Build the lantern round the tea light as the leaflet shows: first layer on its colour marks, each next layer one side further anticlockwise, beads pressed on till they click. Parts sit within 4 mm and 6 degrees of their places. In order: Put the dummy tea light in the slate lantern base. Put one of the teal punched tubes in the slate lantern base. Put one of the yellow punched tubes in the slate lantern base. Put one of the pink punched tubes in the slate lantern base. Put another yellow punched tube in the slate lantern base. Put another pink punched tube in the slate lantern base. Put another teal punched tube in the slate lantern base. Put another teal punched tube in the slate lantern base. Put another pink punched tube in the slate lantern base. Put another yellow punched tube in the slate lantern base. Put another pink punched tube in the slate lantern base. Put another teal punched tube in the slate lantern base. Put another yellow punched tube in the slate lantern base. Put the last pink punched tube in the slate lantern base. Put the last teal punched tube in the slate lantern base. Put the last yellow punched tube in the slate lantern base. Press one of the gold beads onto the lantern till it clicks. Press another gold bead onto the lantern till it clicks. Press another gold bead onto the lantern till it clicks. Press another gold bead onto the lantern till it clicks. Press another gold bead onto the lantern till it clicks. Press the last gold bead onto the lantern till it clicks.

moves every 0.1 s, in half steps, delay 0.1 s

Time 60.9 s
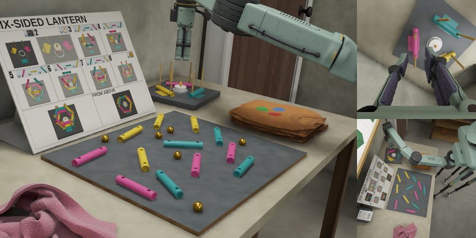C520 R508568610500600500508500400032e535524525

R486494401499476499500
R483504392500474500500
R483508392500472500500
R481512396500472497500
R479512396500472497500
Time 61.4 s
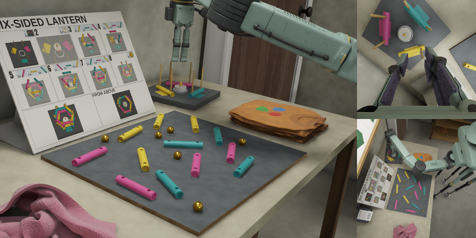C520 R504566585499600500529501404032e532521500

R476512393499472499500
R476510396499472499500
R473510399499472499500
R472512397499472499500
R470512399500472500500
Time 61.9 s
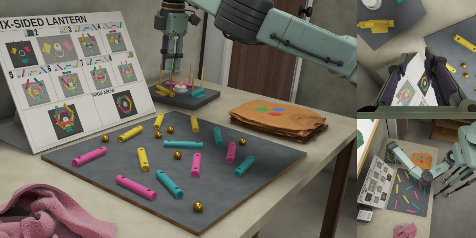C520 R498569557500600501553501415032e534522475

R470512399500470500500
R467510396497470500500
R467510396497470500500
R467512396500470500500
R467514399500472500500
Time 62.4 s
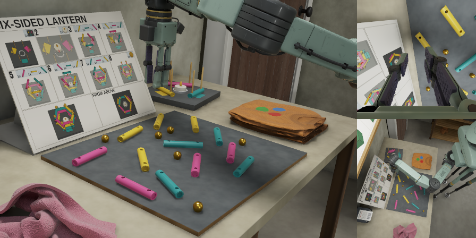C520 R489572529500600500574500433032e542523456

R467520402500472500500
R470530404499472499500
R477548423499478499500
R483560447499486501500
R491556473499492501500
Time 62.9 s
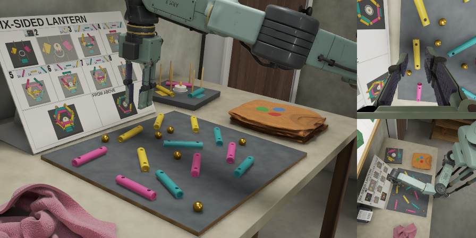C520 R482579504501600501588500453032e548528444

R496540490
R501518501
R500506503
hold
R500500500
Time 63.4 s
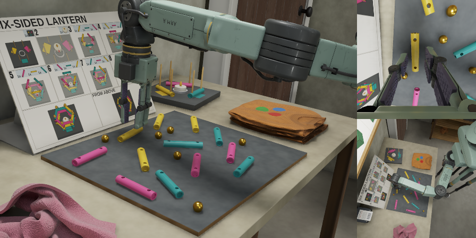C520 R481588501500600500590500456032e549532442

R500502500
R496516498
R493532498500498500491
R496536498
R497530500
R500516500
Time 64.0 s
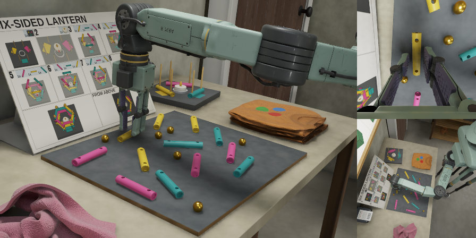C520 R479594500500600500590500457024e548534442

hold
hold
R500500500500500500490
hold
hold
